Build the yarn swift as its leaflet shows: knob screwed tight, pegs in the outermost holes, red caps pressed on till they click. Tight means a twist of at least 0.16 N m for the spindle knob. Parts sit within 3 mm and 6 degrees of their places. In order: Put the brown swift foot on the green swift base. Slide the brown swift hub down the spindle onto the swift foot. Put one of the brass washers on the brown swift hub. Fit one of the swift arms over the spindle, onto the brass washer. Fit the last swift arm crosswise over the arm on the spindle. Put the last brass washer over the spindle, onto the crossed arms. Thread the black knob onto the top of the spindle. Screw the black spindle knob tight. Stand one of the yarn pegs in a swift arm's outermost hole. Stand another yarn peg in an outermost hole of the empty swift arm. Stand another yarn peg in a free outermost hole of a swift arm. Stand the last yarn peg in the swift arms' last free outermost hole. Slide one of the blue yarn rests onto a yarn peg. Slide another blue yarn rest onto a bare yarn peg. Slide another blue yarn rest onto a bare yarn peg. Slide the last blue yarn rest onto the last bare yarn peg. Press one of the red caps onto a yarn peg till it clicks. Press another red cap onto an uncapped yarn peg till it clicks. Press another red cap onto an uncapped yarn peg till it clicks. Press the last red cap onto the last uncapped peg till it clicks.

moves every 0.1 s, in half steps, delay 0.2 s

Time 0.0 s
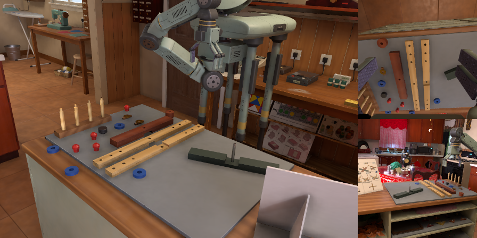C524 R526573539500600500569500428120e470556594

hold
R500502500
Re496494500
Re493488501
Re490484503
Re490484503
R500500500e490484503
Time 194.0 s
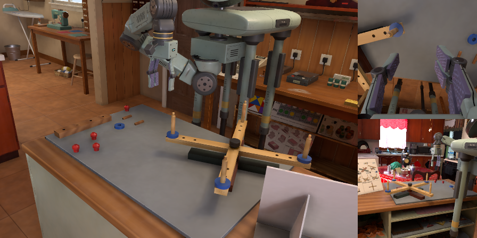C524 R486579494500600500416500554061e453552570

R457538558e492534572
R446546558e502528581
R432552555e511522589
R424554549e514522581
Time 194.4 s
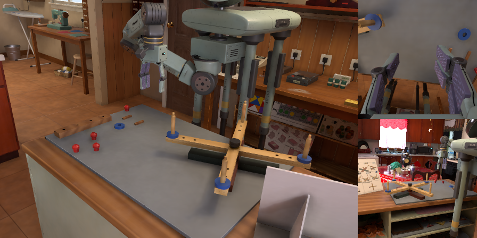C524 R477586507500600499416500554061e451559584

R418556547e519518575
R417558544e520518567
R420560543e513530553
R429562536e514522545
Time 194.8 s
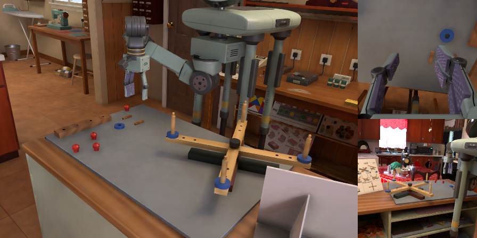C524 R460598518500600500416500554061e454565602

R439564529e517508537
R454562522
R467556517
R482546508
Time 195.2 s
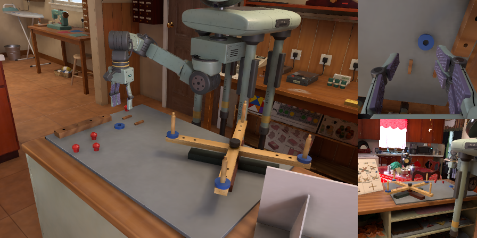C524 R445612525500600500416500554061e457569612

R492532503
R497516501
hold
hold
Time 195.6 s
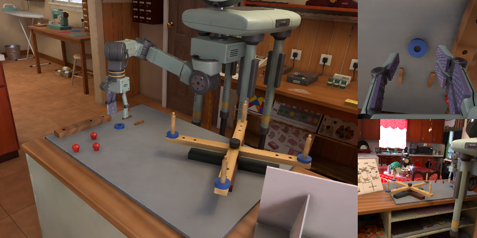C524 R442621527500600500416500554061e457574615

R501518498
R501538498
R500548500
R502546501
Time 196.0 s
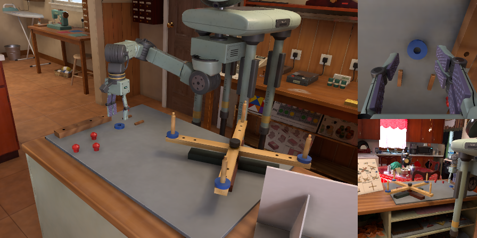C524 R442624527500600500416500554061e457575615

R502532501
R500518500
R498508499
hold
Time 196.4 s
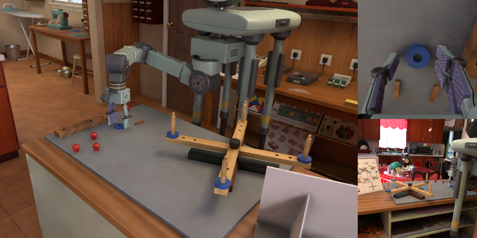C524 R442633527500600500416500554061e456579616

hold
R502500501500500500460
R502500501500500500460
R500500500500500500460
R500500500500500500460
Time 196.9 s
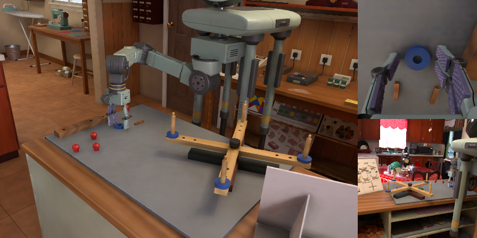C524 R442633527500600500416500554060e456580616

R500500500500500500460
R500500500500500500460
R500500500500500500490
R500500500500500500490
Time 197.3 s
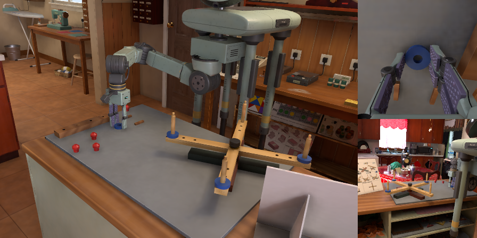C524 R442633527500600500416500554040e456580616

R500500500500500500490
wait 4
R503484499
R509468495
R525460486500496500500
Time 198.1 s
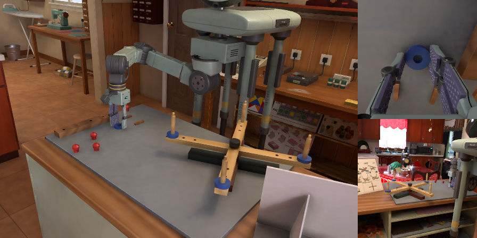C524 R442633527500600500416500554039e456580616

R546458478500494500500
R565458468500494500500
R578460463501492498500
R589464456501490498500
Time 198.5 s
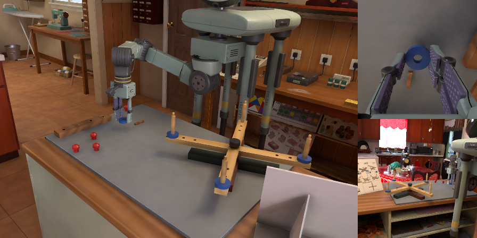C524 R449624523499600500414499551039e456575614

R592468455501492498500
R595470457500492500500
R596470461498490499500
R593470467499490497500e492474441
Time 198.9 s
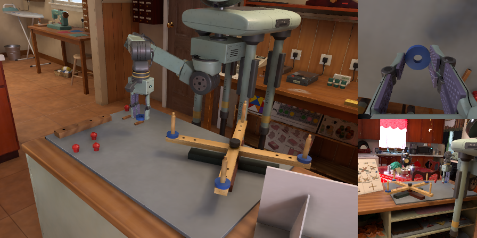C524 R469616514499600500411499546039e454567604

R598470471499492497500e481496425
R597470475501492498500e483492424
R597470479501490498500e490488418
R599470486501492498500e495488418
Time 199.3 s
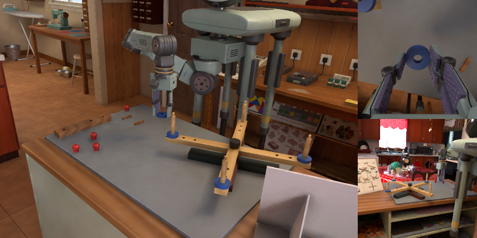C524 R490610507499600500408499539039e451561590

R601472491499492497500e505480420
R598472497499490497500e507486414
R600470499501490498500e507496399
R600470504501492498500e515494394
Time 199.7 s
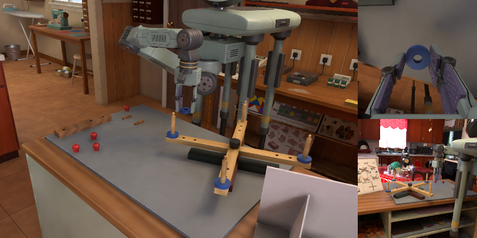C524 R512603504499600500406499533039e451557572

R603470512501492498500e527492392
R604470516501490498500e536490390
R602470520501490498500e548486392
R599474521501492498500e557490392
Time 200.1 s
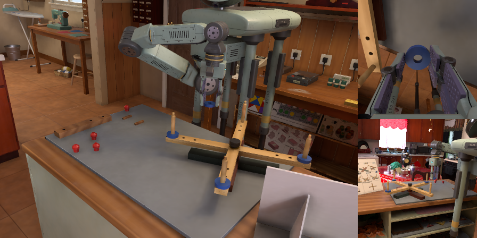C524 R534596506499600500404500526039e454555549

R601478524501492498500e569496388
R591486520501492498500e571494406
R577496518500492500500e565500421
R549506511e543510442
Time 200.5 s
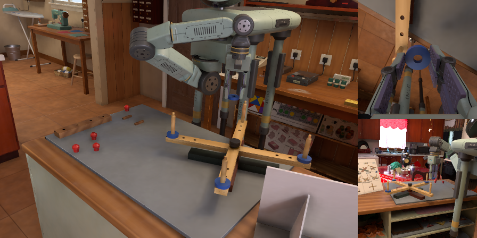C524 R556591511499600500402499520039e467552525

R526514506499498497500e521518463
R510512502
hold
hold
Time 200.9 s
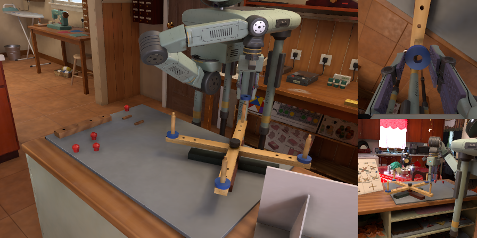C524 R565592514500600500401500517039e478553512

hold
R498506499
R500514500
R500522500
R500524500
